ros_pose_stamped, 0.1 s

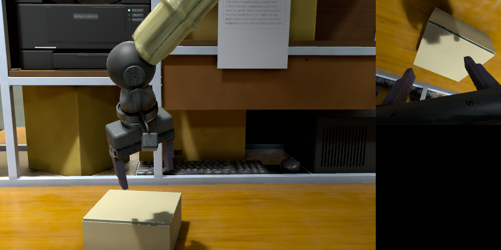R 567 366 175, 35 -21 -91, -5 97 -25, 86. Camera -58 581 388, 88 -43 -18, -44 -90 0
pose: {position: {x: 0.5674, y: 0.3662, z: 0.1748}, orientation: {x: -0.048, y: 0.976, z: -0.119, w: 0.175}}
gripper: {position: 0.0856}

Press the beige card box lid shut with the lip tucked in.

pose: {position: {x: 0.5459, y: 0.3716, z: 0.2125}, orientation: {x: -0.047, y: 0.976, z: -0.119, w: 0.174}}
gripper: {position: 0.1096}
